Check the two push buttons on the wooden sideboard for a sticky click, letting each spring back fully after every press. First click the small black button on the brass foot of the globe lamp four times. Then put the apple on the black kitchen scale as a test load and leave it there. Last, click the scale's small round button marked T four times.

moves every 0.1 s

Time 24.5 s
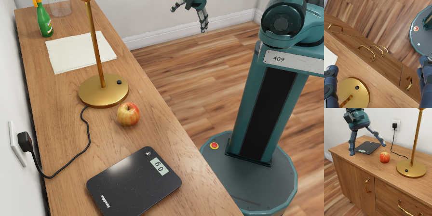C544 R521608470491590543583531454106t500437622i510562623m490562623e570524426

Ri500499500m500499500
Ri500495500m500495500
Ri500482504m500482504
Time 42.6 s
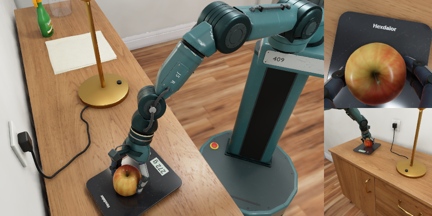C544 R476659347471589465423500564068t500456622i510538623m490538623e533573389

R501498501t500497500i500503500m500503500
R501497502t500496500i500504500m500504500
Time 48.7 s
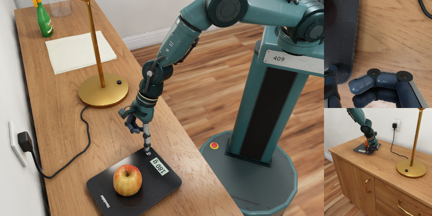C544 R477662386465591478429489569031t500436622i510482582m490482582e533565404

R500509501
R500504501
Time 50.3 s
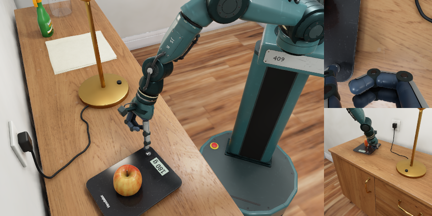C544 R477659386465591478429489569031t500436622i510482582m490482582e534563404

hold
R501490501t500506502i500511520m500510520
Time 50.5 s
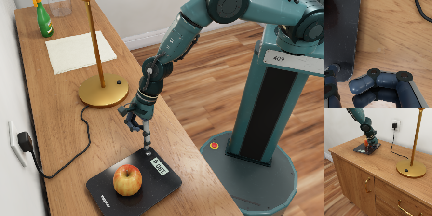C544 R477659386465591478429489569031t500436622i510482582m490482582e533563404

R503480502t500511500i500559542m500558542
R506470504t500503500i500568540m500568541
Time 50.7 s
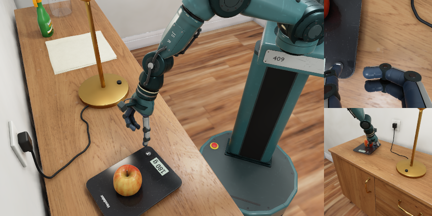C544 R477653386465591478429489569044t500443623i510502613m490502613e534560405

R509464506t500496499i500570523m500570524
R511460507t500492499i500545502m500545502
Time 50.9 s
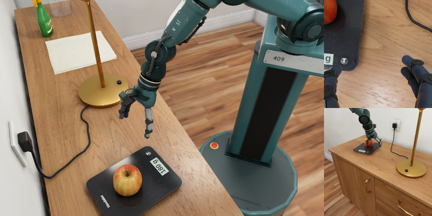C544 R479645387465591478429489569094t500439623i510548626m490548627e537553406

R513459508i500523497m500523497
R512463508
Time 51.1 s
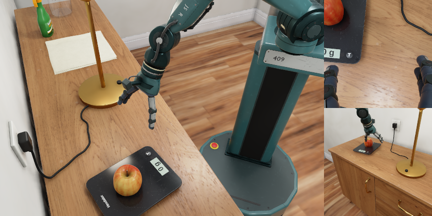C544 R482636389465591478429489569106t500436622i510561624m490561624e542546407

R510470507
R508479505
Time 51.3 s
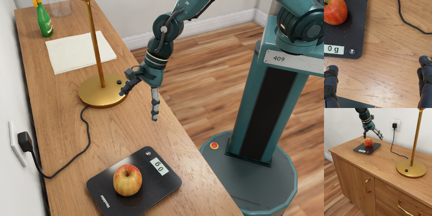C544 R483631390465591478429489569106t500436622i510562623m490563624e545541408

R506486503
R503493502
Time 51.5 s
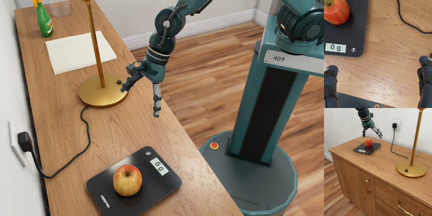C544 R484628390465591478429489569106t500436622i510562623m490563624e547539409

hold
R500499501
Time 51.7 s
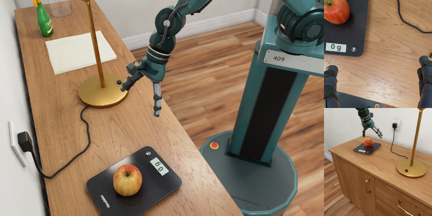C544 R484628391465591479429489569106t500436622i510562623m490563624e548539409

hold
hold
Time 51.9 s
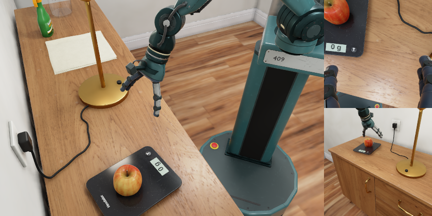C544 R484628390465591478429489569106t500436622i510562623m490563624e548539409

hold
hold
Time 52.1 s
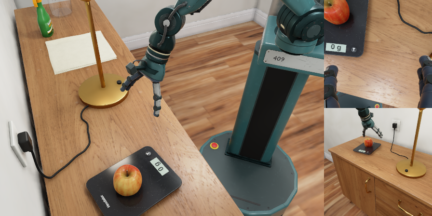C544 R484628390465591478429489569106t500436622i510562623m490563624e548539409

hold
hold
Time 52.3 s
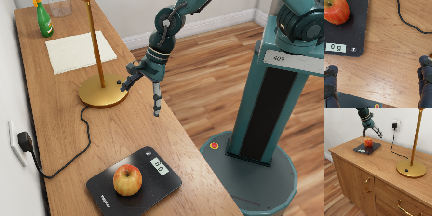C544 R484628390465591478429489569106t500436622i510562623m490563624e548539409

hold
hold
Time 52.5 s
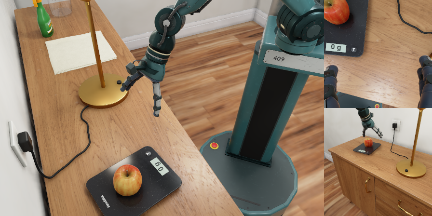C544 R484628390465591478429489569106t500436622i510562623m490563624e548539409

done
